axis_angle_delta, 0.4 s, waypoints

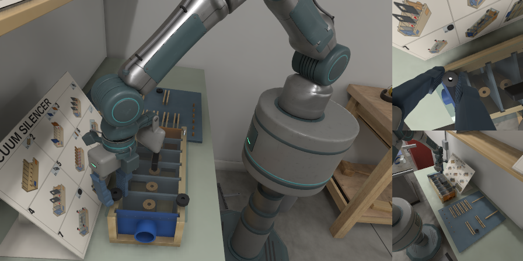R 514 427 127, 1 0 -100, -51 -86 0, 29. Base. Camera 353 820 621, 2 -81 -58, -98 -12 14

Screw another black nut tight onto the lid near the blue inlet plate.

position: -0.5 1.1 0.2; rotation: 0.01 0.00 -1.00 54.8; gripper: 2.0
base: 0.0 0.0 0.0
